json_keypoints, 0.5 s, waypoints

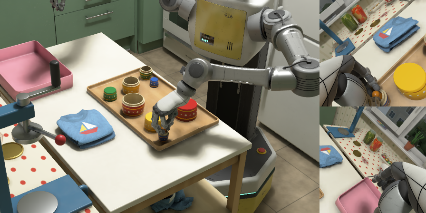R 494 -443 315, 0 0 -100, 100 0 0, 104, tips 9 -10 133, 25 112 135, 7 113 135, -11 113 131. L 657 87 57, 0 0 -100, -87 50 0, 8, tips 17 -40 133, 26 -66 135, 6 -62 135, -11 -47 60. Camera 1885 823 1127, -70 -43 -57, -54 84 3
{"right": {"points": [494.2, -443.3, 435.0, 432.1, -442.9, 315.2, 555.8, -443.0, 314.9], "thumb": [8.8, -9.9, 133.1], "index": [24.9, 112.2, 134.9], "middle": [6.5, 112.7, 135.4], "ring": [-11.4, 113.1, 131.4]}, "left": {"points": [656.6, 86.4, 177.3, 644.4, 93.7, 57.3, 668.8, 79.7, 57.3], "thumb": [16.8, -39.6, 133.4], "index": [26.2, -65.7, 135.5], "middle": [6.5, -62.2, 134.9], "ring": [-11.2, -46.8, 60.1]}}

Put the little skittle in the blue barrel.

{"right": {"points": [494.0, -443.0, 435.1, 432.0, -442.8, 315.2, 555.7, -442.8, 315.1]}, "left": {"points": [645.6, 77.9, 203.0, 629.3, 87.6, 83.1, 662.1, 68.8, 83.0], "thumb": [16.0, -33.4, 133.6], "index": [26.3, -71.9, 135.6], "middle": [6.5, -69.4, 134.8], "ring": [-11.2, -46.4, 61.6]}}
